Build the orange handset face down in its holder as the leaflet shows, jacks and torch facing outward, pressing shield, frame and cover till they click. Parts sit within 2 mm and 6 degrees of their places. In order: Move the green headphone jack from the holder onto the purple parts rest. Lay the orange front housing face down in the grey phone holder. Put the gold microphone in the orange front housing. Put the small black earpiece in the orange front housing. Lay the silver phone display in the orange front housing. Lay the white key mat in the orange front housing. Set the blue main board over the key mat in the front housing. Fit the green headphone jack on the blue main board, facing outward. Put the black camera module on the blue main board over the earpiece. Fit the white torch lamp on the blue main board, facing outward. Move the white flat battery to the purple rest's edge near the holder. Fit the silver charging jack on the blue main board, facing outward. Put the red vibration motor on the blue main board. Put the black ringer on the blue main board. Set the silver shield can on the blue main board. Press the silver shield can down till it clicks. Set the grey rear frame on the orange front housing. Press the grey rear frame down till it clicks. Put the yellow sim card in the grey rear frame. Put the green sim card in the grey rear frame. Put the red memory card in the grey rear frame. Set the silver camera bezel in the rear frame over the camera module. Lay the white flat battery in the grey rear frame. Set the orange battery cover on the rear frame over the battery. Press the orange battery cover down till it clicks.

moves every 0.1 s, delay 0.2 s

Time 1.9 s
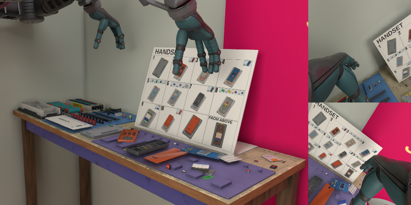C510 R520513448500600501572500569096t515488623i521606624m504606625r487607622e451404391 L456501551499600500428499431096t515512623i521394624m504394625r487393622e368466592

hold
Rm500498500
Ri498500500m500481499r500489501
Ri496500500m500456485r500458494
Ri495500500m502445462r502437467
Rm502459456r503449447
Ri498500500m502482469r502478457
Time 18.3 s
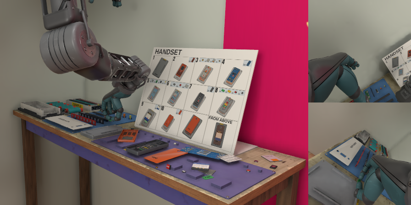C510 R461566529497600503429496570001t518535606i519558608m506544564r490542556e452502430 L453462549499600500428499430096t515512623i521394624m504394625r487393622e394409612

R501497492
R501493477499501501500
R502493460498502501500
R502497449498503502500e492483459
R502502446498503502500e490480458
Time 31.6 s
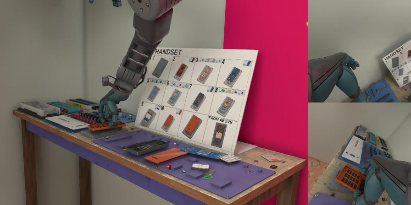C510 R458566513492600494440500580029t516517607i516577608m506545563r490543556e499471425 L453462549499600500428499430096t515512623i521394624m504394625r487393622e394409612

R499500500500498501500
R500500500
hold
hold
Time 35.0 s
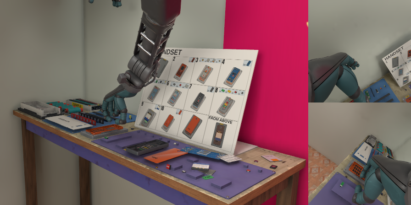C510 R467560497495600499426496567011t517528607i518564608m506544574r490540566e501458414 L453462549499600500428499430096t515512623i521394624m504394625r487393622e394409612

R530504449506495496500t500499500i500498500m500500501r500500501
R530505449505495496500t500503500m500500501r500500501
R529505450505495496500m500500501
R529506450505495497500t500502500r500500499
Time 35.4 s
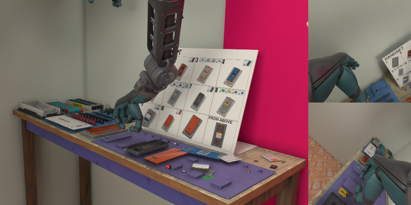C510 R480561476499600508421495561009t517528606i518561607m506544573r490540566e498445404 L453462549499600500428499430096t515512623i521394624m504394625r487393622e394409612

R529509450505495497500t500501499i500497499m500500499
R529512451505495496500t500502500i500499500m499500500
R525514456504495496500t500502499i500498499m500500499
R519515466503496497500t500501500i500501500m500500501
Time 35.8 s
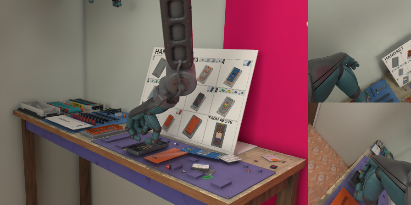C510 R492564456502599515417494556006t517532606i518561608m506544574r490540566e497439400 L453462549499600500428499430096t515512623i521394624m504394625r487393622e394409612

R512512479502498498500
R505507491
hold
hold
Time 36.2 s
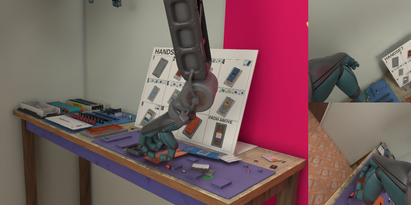C510 R501569441506598520414494551004t517533606i518560607m506543574r490540566e496441400 L453462549499600500428499430096t515512623i521394624m504394625r487393622e394409612

hold
R498504497
R496508494
R496509495
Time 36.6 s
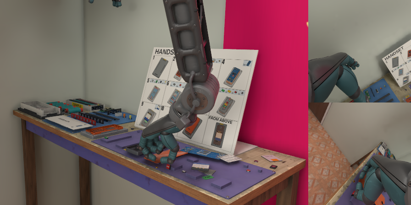C510 R501570441506598520414495551004t517533606i518561607m506544575r490540566e496441400 L453462549499600500428499430096t515512623i521394624m504394625r487393622e394409612

R498507499
hold
hold
hold
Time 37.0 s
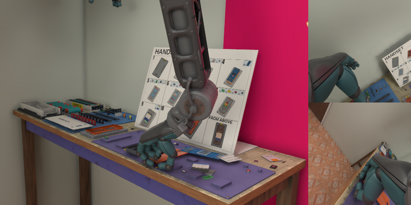C510 R500573439506598520414495551004t517533606i518561607m506544575r490540566e496444400 L453462549499600500428499430096t515512623i521394624m504394625r487393622e394409612

Rt500500501i500499501
Rt500504501i500496501
Ri500495500
Ri500494499
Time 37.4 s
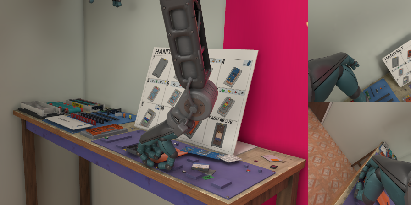C510 R500573439506598520414495551003t517534606i518561608m506544575r490540566e496444400 L453462549499600500428499430096t515512623i521394624m504394625r487393622e394409612

Rt500502500i501494500
hold
Rt500502500i500496500
Rt500498500i500499500
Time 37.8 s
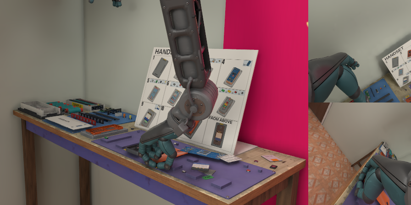C510 R500573439506598520414495551000t517538606i519554608m506543575r490540566e496444400 L453462549499600500428499430096t515512623i521394624m504394625r487393622e394409612

Rt501501498i501497498m500500498r500500499
Rt501503497i501496497m500500497r500500497
Rt501503498m500500497
Rt500504498i500495498m500500497r500500497
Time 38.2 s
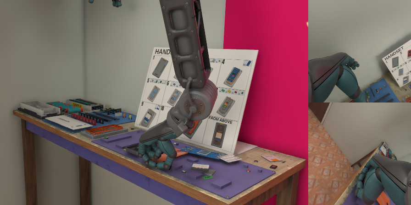C510 R500573439506598520414495551000t517537606i519553608m506544574r490540565e496444400 L453462549499600500428499430096t515512623i521394624m504394625r487393622e394409612

Rm500500497r500500497
Rm500500497
Ri501496498m500500497r500500497
hold
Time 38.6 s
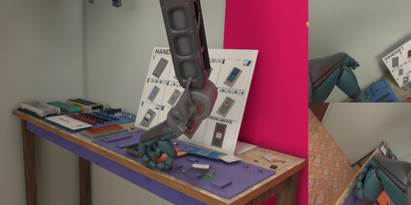C510 R500573439506598520414495551000t517537606i519552608m506544570r490540561e496444400 L453462549499600500428499430096t515512623i521394624m504394625r487393622e394409612

Rm500500497r500501497
R501499500
R501497500m500500497
R500492500m500500497r500501499
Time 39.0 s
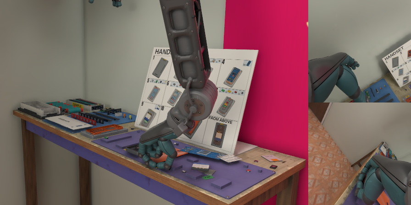C510 R500573439506598520414495551000t517537606i519552608m507544566r490541558e496444400 L453462549499600500428499430096t515512623i521394624m504394625r487393622e394409612

R500486500
R500487500t501504498m500501499r500501499
Rt501503499i500497499r500501500
Rt501502499i500498499m500500502r500500502
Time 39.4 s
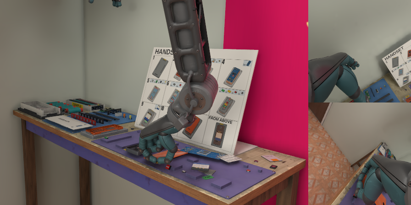C510 R500569439506598520414495551000t517537606i519552608m507544563r490542556e496441400 L453462549499600500428499430096t515512623i521394624m504394625r487393622e394409612

Rm500500503
Rm500500504r500499503
R494496507m500500503
R486490518
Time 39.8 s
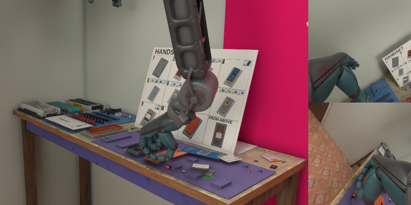C510 R500568439506598520414495551000t518536606i519552608m507544565r490542558e496439399 L453462549499600500428499430096t515512623i521394624m504394625r487393622e394409612

R477487530
R472488537
R468491541500502500500
R468494542500504500500
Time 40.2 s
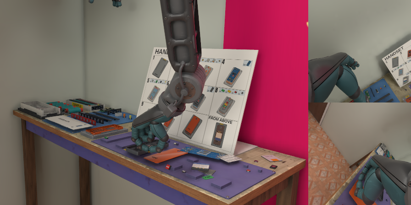C510 R494564448506598520414495551000t518536606i519552608m507544567r490542560e496436399 L453462549499600500428499430096t515512623i521394624m504394625r487393622e394409612

R468496543500506501500
R468497543500507501500
R467498543500508501500e502517507
R467499542499509501500e504519510
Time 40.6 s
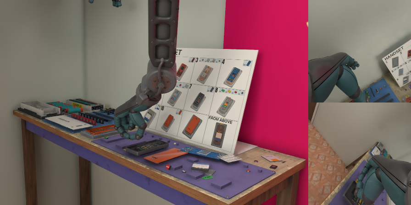C510 R480562465507598519418495557000t518537606i519552608m507544567r490542560e496438399 L453462549499600500428499430096t515512623i521394624m504394625r487393622e394409612

R472499537500509501500e505518512
R478500528500507501500
R483500521500505501500
R484500520499505501500
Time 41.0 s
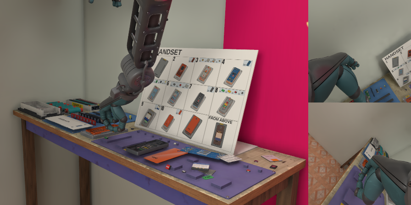C510 R467562481508598517425494566000t518537606i519552608m507544567r490542560e498445403 L453462549499600500428499430096t515512623i521394624m504394625r487393622e394409612

R483500520499505501500
R483501522500506501500
R482502522500507501500
R481503522499507501500
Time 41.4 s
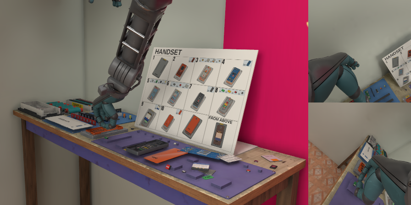C510 R461562489508598516430495571000t518537606i519552608m507544567r490542560e499451407 L453462549499600500428499430096t515512623i521394624m504394625r487393622e394409612

R479505527499509501500
R474508534499513500500
R474510533499514500500
R479511525499513500500
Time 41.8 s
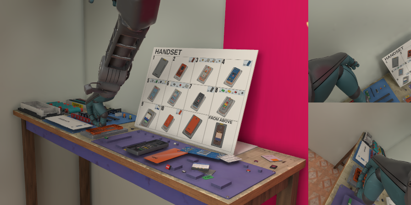C510 R453563500509599514439494579000t518537606i519552608m507544567r490542560e492462407 L453462549499600500428499430096t515512623i521394624m504394625r487393622e394409612

R490508514499508500500t500503499i501497498
R496504506t499502500i500497499
hold
hold
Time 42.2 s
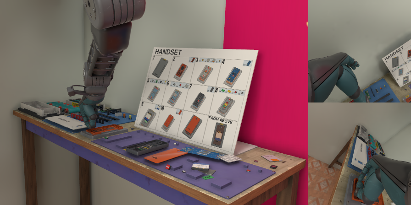C510 R445567509510599511452495587000t518537606i519552608m507544567r490542560e479478407 L453462549499600500428499430096t515512623i521394624m504394625r487393622e394409612

Rt500503499r500500501
R499500500
R500501500
R499503500
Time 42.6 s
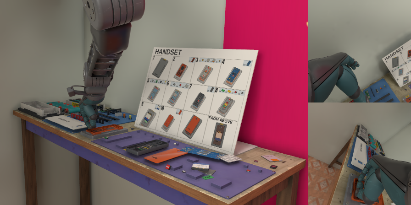C510 R445567509510599511452495587000t517537607i519552608m507544567r490542560e478478408 L453462549499600500428499430096t515512623i521394624m504394625r487393622e394409612

R499505500
R499505500
R500503500
hold
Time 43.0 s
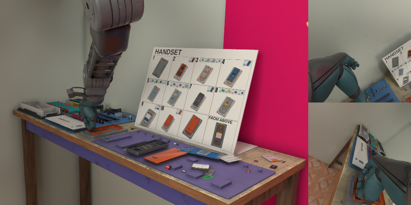C510 R445568509510599511452495587000t517537607i519552608m507544567r490542561e478479408 L453462549499600500428499430096t515512623i521394624m504394625r487393622e394409612

hold
R501501499500501500500
hold
hold
hold
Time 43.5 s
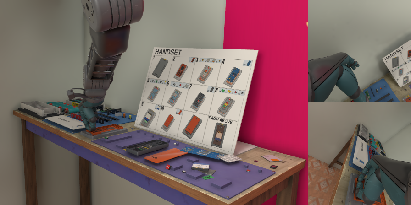C510 R445569509510599511452495588000t517537607i519552608m507544567r490542561e477479408 L453462549499600500428499430096t515512623i521394624m504394625r487393622e394409612

Rt500501499i500498499
Rt499500500i500499500
Rt500498500i500502500
Rt500495500i499505500
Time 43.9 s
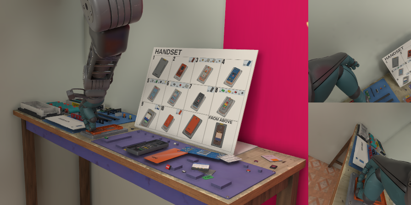C510 R445569509510599511452495588000t517537607i519552608m507544567r490542561e477479408 L453462549499600500428499430096t515512623i521394624m504394625r487393622e394409612

Rt501493500i499509499m500500502r500500501
Rt501493501r500499503
Rt501495501m500500502r500499504
Rm500500502r500499504
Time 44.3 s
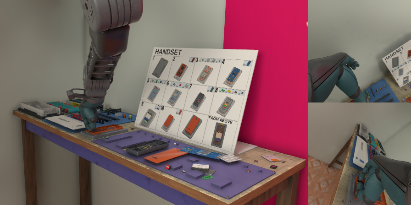C510 R445569508510599511452495588002t517533606i519556608m507544568r490542561e477479408 L453462549499600500428499430096t515512623i521394624m504394625r487393622e394409612

R500499499m500500502
R500497499t501499500m500500502
R502492501t500501500i500499500m500500502
R506487504t500505499m500500502
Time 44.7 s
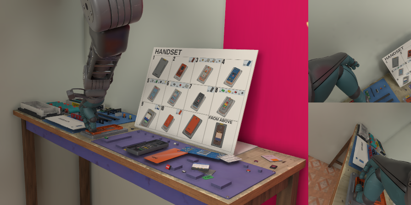C510 R445569508510599511452495588009t517529607i518561608m507544571r490540565e477479408 L453462549499600500428499430096t515512623i521394624m504394625r487393622e394409612

R507487504
R504493502t500503500m499500502
hold
Rm500500501
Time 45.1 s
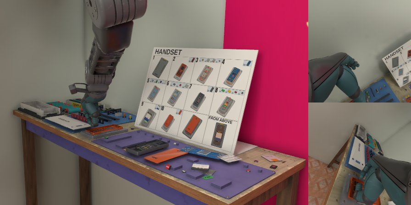C510 R447565509510599511452495588005t518532606i518561608m507544573r490540566e479477407 L453462549499600500428499430096t515512623i521394624m504394625r487393622e394409612

hold
R505497495500505501500t500499500i500501500e493497492
R513493487500513502500
R521492478499521503500
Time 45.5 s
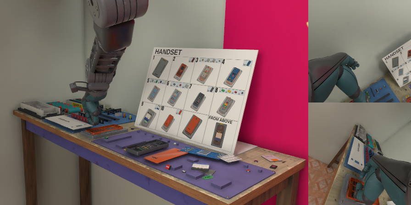C510 R447564509510599511453495588004t518533607i518561608m506544574r490540566e480477407 L453462549499600500428499430096t515512623i521394624m504394625r487393622e394409612

R526494474498526503500
R528498473498528503500
R528500472498529502500
R529502471498530502500
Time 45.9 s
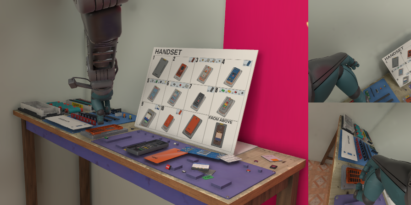C510 R457561501508599506482495598005t518532607i518562608m506544574r490540566e473471398 L453462549499600500428499430096t515512623i521394624m504394625r487393622e394409612

R529504471497530501500
R529505472497530501500
R528506472497530500500
R528508471496530500500
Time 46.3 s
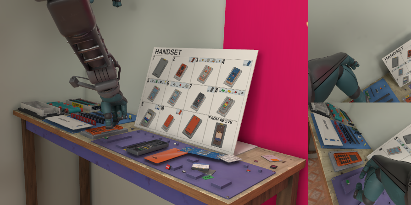C510 R470562488506600499529499596005t518532607i518562608m506544574r490540566e452468387 L453462549499600500428499430096t515512623i521394624m504394625r487393622e394409612

R528510471496530499500
R526512475496527499500
R520514480497522499500
R514512487498514499500
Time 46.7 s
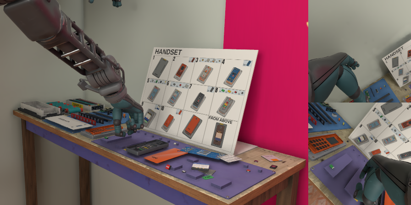C510 R481565477504600494562502578005t518532607i518562608m506544574r490540566e437470387 L453462549499600500428499430096t515512623i521394624m504394625r487393622e394409612

hold
R502501499
hold
hold
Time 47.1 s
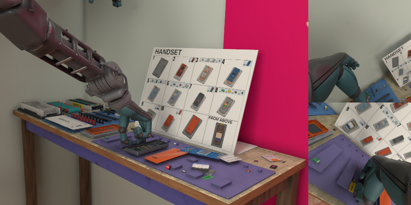C510 R486569472503600491574504567005t518532607i518562608m506544574r490540566e427475391 L453462549499600500429499430096t515512623i521394624m504394625r487393622e394409612

R497505504
R494509507
R494509506
R498507502
hold
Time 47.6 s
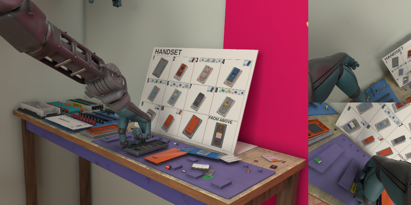C510 R485571474504599491574504567005t518532607i518562608m506544574r490540566e426476393 L453462549499600500428499430096t515512623i521394624m504394625r487393622e394409612

hold
hold
Rt500505500i500496501
hold
Ri500496501
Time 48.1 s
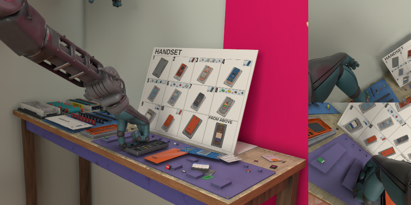C510 R484572474504600491574503567005t518532607i518561607m506544574r490540566e426477394 L453462549499600500428499430096t515512623i521394624m504394625r487393622e394409612

Rt500499500i500499500
Rt500500498i500498498m500500499
Rt500503497i501495497m500500497r500500497
Rt500504497i501494497
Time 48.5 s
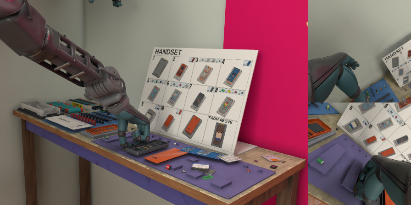C510 R484572475504600491574503567001t518536607i518559608m507544574r490540566e426477394 L453462549499600500428499430096t515512623i521394624m504394625r487393622e394409612

Rm500500497r500500497
Rt501504498m500500497r500500497
Ri501495498m500500497
R499499499t501505498m500500497r500500497
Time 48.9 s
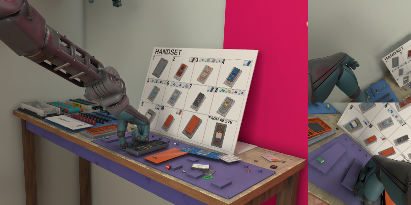C510 R484573474504599491574503567000t517535606i519557607m507544571r490540563e426477394 L453462549499600500428499430096t515512623i521394624m504394625r487393622e394409612

R499497500m500500497r500501497
R500492500
R501486501m500500497r500501498
R500487501
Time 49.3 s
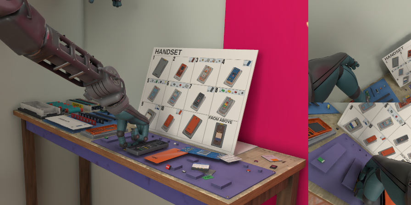C510 R484572474504599490574504567000t518535606i519557608m507544567r490541559e425477394 L453462549499600500428499430096t515512623i521394624m504394625r487393622e394409612

R500493500m500501497r500501498
hold
R500500500
hold
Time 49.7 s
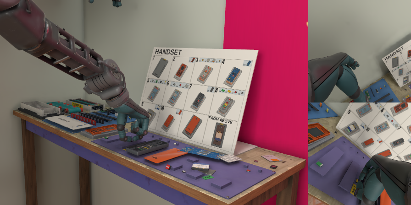C510 R484568474504599491574504567000t518535606i519557608m507544564r490542557e426475392 L453462549499600500428499430096t515512623i521394624m504394625r487393622e394409612

hold
R495495516502491502500
R489492533504482505500
R486494545507475507500
R483500549508472508500
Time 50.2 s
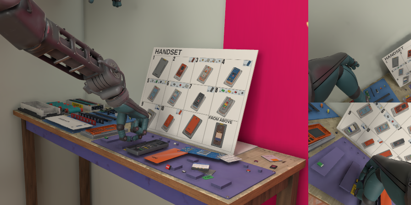C510 R483567476503600492571504570000t518535606i519557608m507545563r490542556e428475391 L453462549499600500428499430096t515512623i521394624m504394625r487393622e394409612

R484507542507475506500
R489510531506482504500t500503499i500497499r500501500
R493508516504490503500i500498500
Rt499501502i500498502m499499512r500498510
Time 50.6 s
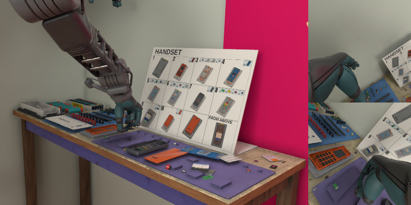C510 R475567497495600501538501592000t518540604i519553605m507545563r490542556e457477395 L454462549499600500428499430096t515512623i521394624m504394625r487393622e394409612

R500500500t499502502
Rr500498508
Rt501500500i500499500
Rt501502498i501497498m500500499r500500499
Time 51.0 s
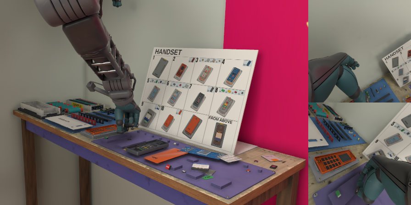C510 R474569499493600503533499594000t517540606i519552608m506543573r490540565e460477396 L453462549499600500428499430096t515512623i521394624m504394625r487393622e394409612

Rm500500497r500500497
R503499497500500499500t500502499i500498499
R512497491501502497500t500499500i500502500m500500499r500500499
R519497486501503495500t500495500i499507500m500500502r500500502
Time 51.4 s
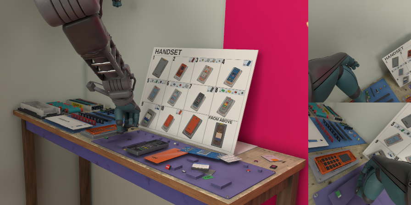C510 R474569499493600503533499594000t518540606i520552607m506544572r490540564e460477396 L453462549499600500428499430096t515512623i521394624m504394625r487393622e394409612

R520502485501502494500t500493501i499508500r500500503
R515506488500502495500m500500502
Rt500497500
R501502498
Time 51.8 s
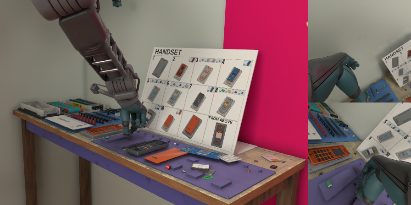C510 R481569494500600505535496593001t518535606i519559608m506543573r490540565e458474393 L453462549499600500428499430096t515512623i521394624m504394625r487393622e394409612

hold
hold
R501498500502501504500
R501497500505501509500
R502497500506502512500
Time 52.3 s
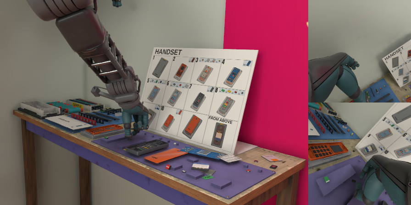C510 R482569493501600505537495593003t518533606i518560608m506543574r490540566e457475393 L453462549499600500428499430096t515512623i521394624m504394625r487393622e394409612

R501499500506502513500
R500500501506502514500
R501501500506502514500
R501502500505502512500
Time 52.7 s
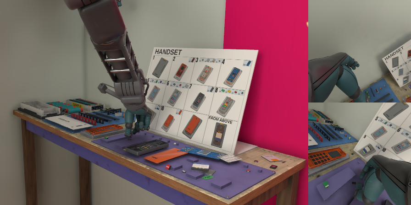C510 R482569494484598513540495592003t518533606i518560608m506543574r490540566e468469393 L453462549499600500428499430096t515512623i521394624m504394625r487393622e394409612

R501503499504502509500
R500502499502501505500
hold
hold
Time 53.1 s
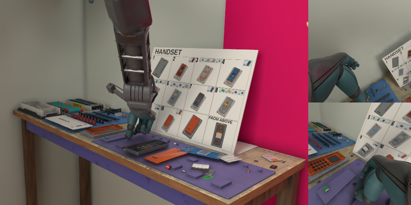C510 R481569494469593519543495590003t518533606i518560608m506543574r490540566e481464398 L453462549499600500428499430096t515512623i521394624m504394625r487393622e394409612

hold
hold
R496505502
R493509503500499500500
R493510503
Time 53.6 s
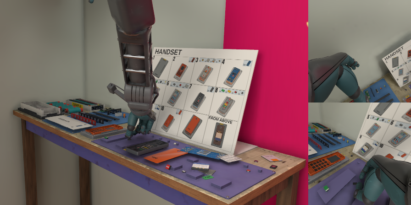C510 R481570494469593519543496590003t518533606i518560608m506543574r490540566e483463398 L453462549499600500428499430096t515512623i521394624m504394625r487393622e394409612

R498506501
R500503500
hold
Rt499500501
